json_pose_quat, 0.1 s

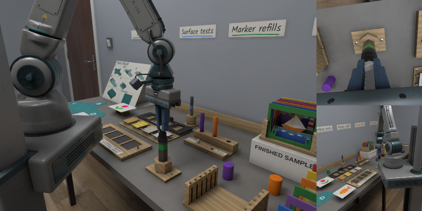R 116 -352 164, 0 0 -100, 67 75 0, 14. Base. Camera -502 -449 422, 94 17 -29, 17 -99 -2
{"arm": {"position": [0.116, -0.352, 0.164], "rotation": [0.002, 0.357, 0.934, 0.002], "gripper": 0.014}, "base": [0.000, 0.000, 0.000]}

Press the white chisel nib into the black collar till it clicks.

{"arm": {"rotation": [0.000, 0.357, 0.934, 0.003], "gripper": 0.004}}
